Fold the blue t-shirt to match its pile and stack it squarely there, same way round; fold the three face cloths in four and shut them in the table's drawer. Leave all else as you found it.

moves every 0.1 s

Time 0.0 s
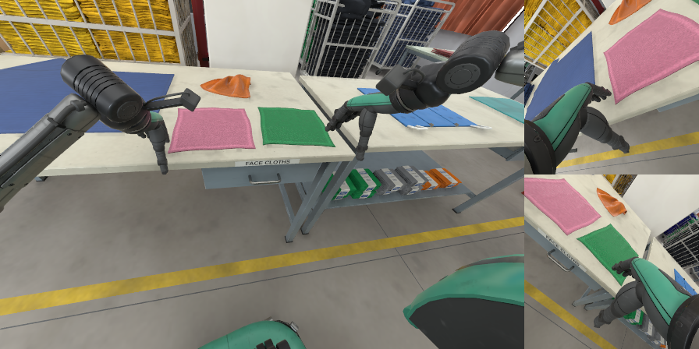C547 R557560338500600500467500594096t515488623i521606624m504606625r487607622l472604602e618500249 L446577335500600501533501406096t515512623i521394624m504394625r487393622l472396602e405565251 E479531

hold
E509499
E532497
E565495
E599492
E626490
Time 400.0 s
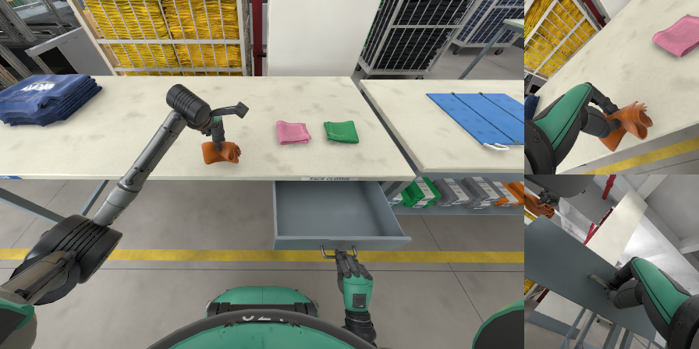C552 R558645282501534594500406534000t516541623i520550625m505544622r490543556l478542551e605584223 L465596357500600500505500400006t514471625i525450626m506449626r490457556l478458551e416584273 E500545

R501499485
R501499485
R501499484
R501499484
R501500484
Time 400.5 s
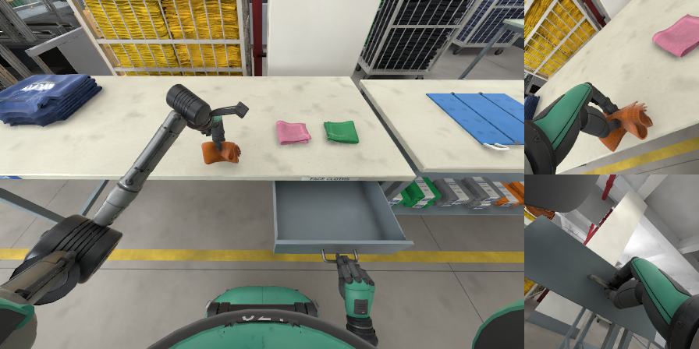C552 R557645279501534594500406534000t516541623i520550625m505544622r490543556l478542551e605584222 L465596357500600500505500400006t514471625i525450626m506449626r490457556l478458551e416584273 E500545

R501500484
R501499484
R501499485
R501499485
R500500485
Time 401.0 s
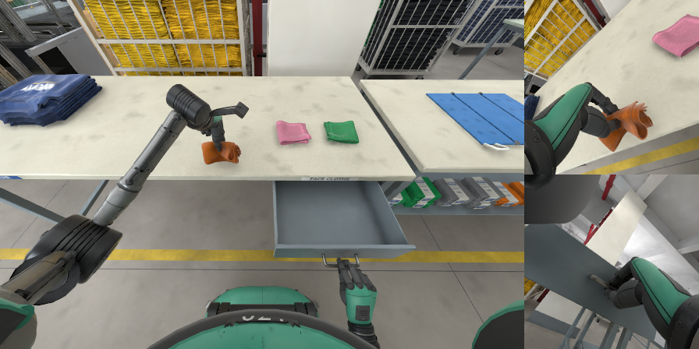C552 R557645276501534594500406534000t516541623i520550625m505544622r490543556l478542551e605584221 L465596357500600500505500400006t514471625i525450626m506449626r490457556l478458551e416584273 E500545

R501500484
R501499484
R501499484
R501500485
R501500485
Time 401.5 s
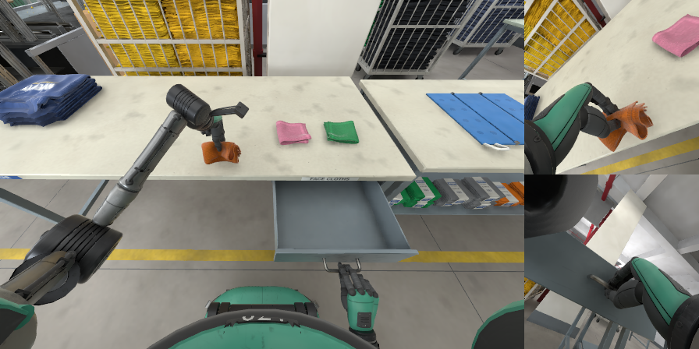C552 R557645273501534594500406534000t516541623i520550625m505544623r490543556l478542551e605584220 L465596357500600500505500400006t514471625i525450626m506449626r490457556l478458551e416584273 E500545

R501500484
R501500484
R501500485
R501500485
R501500484
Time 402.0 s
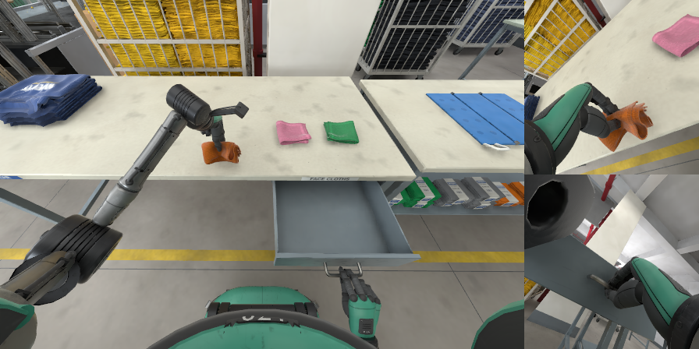C552 R557645270501534594500406534000t516541623i520550625m505544623r490543556l478542551e605584218 L465596357500600500505500400006t514471625i525450626m506449626r490457556l478458551e416584273 E500545

R501500484
R501500484
R501500484
R501500484
R501500485
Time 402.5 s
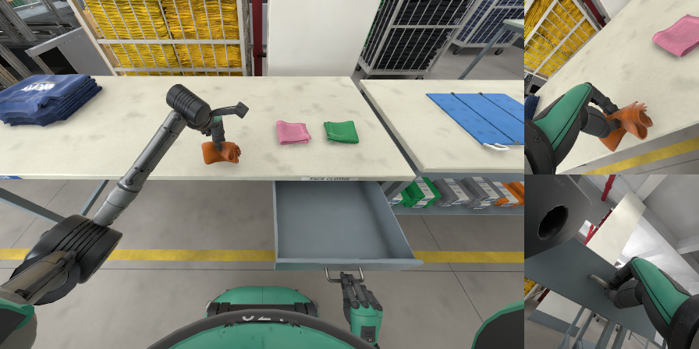C552 R557645266501534594500406534000t516541623i520550625m505544623r490543556l478542551e604584217 L465596357500600500505500400006t514471625i525450626m506449626r490457556l478458551e416584273 E500545

R501500485
R501500484
R501500484
R501500484
R501500485
